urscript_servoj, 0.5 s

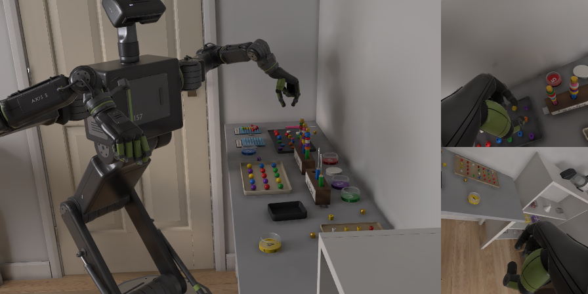R joints 82 80 -58 132 81 -81 43, 389 -285 239, 0 1 -100, 99 16 1, 13, tips 17 27 106, 18 67 107, 7 44 74, -10 40 66, -21 39 60. L joints 90 125 -75 134 71 -78 68, 254 516 199, 10 -10 -99, -59 -81 2, 10, tips 15 -29 124, 16 -65 124, 6 -43 73, -10 -41 65, -21 -39 59. Torso joints 373. Base. Camera 1296 -906 660, -66 67 -34, 72 69 -4
servoj([1.4382, 1.4027, -1.0056, 2.3028, 1.4123, -1.4216, 0.7436]) # right
rq_move(221) # right
set_thumb([0.017, 0.027, 0.106]) # right
set_index([0.018, 0.067, 0.107]) # right
set_middle([0.007, 0.044, 0.074]) # right
set_ring([-0.010, 0.040, 0.066]) # right
set_little([-0.021, 0.039, 0.060]) # right
servoj([1.5623, 2.1783, -1.3131, 2.3393, 1.2391, -1.3617, 1.1792]) # left
rq_move(229) # left
set_thumb([0.015, -0.029, 0.124]) # left
set_index([0.016, -0.065, 0.124]) # left
set_middle([0.006, -0.043, 0.073]) # left
set_ring([-0.010, -0.041, 0.065]) # left
set_little([-0.021, -0.039, 0.059]) # left
set_torso([0.373])
set_base([0.000, 0.000, 0.0000])

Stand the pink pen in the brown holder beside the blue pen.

servoj([1.4340, 1.4053, -1.0082, 2.3056, 1.4074, -1.4158, 0.7448]) # right
rq_move(220) # right
set_ring([-0.010, 0.041, 0.065]) # right
servoj([1.5691, 2.3056, -1.5274, 2.1831, 1.0301, -1.3021, 1.4600]) # left
rq_move(244) # left
set_thumb([0.015, -0.032, 0.124]) # left
set_index([0.016, -0.062, 0.125]) # left
set_middle([0.006, -0.043, 0.074]) # left
set_ring([-0.010, -0.040, 0.066]) # left
set_little([-0.021, -0.039, 0.060]) # left
set_torso([0.375])
set_base([0.000, 0.000, -0.0001])
